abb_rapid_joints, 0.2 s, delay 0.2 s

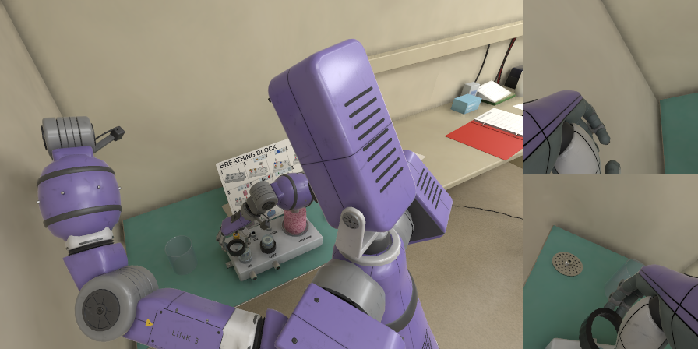R joints 52 43 -54 120 45 -72 25, 420 -76 144, 0 0 -100, 80 61 0, 52, tips 15 12 124, 24 79 125, 7 79 125, -10 42 57. L joints 105 24 -46 66 51 -101 27, 598 175 485, 0 0 -100, -100 1 0, 12, tips 17 -28 106, 17 -66 108, 6 -43 74, -10 -41 66. Torso joints 530. Base. Camera -41 357 910, 48 -63 -61, -82 -56 -7
T_ROB_R: MoveAbsJ [52.3,42.9,-53.5,120.4,45.2,-72.0,25.3], vmax, fine, tool0;
T_ROB_R: g_MoveTo 51.6;
T_ROB_R: Set_thumb [15.4,12.5,124.2];
T_ROB_R: Set_index [24.0,79.1,125.4];
T_ROB_R: Set_middle [6.6,79.1,125.3];
T_ROB_R: Set_ring [-9.9,41.7,56.7];
T_ROB_L: MoveAbsJ [104.7,24.0,-46.3,66.1,51.3,-101.0,26.5], vmax, fine, tool0;
T_ROB_L: g_MoveTo 12.3;
T_ROB_L: Set_thumb [17.4,-27.5,106.1];
T_ROB_L: Set_index [17.2,-66.5,108.2];
T_ROB_L: Set_middle [6.4,-43.2,74.1];
T_ROB_L: Set_ring [-10.0,-40.5,65.6];
Set_torso [529.5];
Set_base [0.0,0.0,0.0];

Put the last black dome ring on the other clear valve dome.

T_ROB_R: MoveAbsJ [50.7,48.8,-51.6,121.8,50.8,-68.4,20.3], vmax, fine, tool0;
T_ROB_R: g_MoveTo 37.0;
T_ROB_R: Set_thumb [16.3,26.3,122.5];
T_ROB_R: Set_index [22.7,72.9,125.2];
T_ROB_R: Set_middle [6.5,71.6,123.9];
T_ROB_R: Set_ring [-9.9,42.7,55.7];
T_ROB_L: Set_thumb [17.1,-27.0,106.5];
T_ROB_L: Set_index [17.7,-65.8,108.1];
T_ROB_L: Set_middle [6.4,-43.3,74.3];
T_ROB_L: Set_ring [-10.0,-40.4,65.1];
Set_base [0.1,-0.2,0.0];
